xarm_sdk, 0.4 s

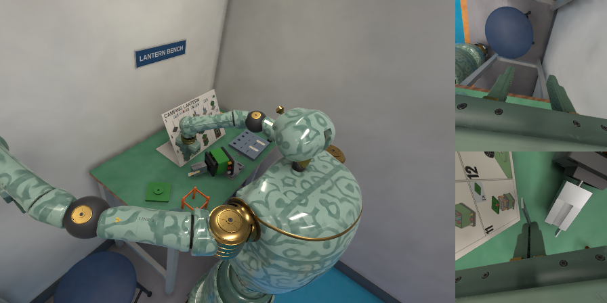R 567 -1 87, 0 -5 -100, -92 -40 2, 1. L 521 613 255, 0 -1 -100, 97 25 0, 54. Base. Camera -75 497 923, 47 -57 -67, -63 -75 20
right.set_servo_cartesian([567.0, -0.7, 86.7, 178.7, -2.4, -66.4])
right.set_gripper_position(9)
left.set_servo_cartesian([521.2, 613.3, 254.8, -179.9, 0.3, 104.5])
left.set_gripper_position(420)
base.move(0.0, 0.0, 0.0)

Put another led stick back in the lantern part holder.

right.set_servo_cartesian([591.4, -65.5, 90.6, 181.2, 3.1, -35.1])
right.set_gripper_position(0)
left.set_servo_cartesian([521.0, 613.1, 255.2, -180.0, 0.2, 104.5])
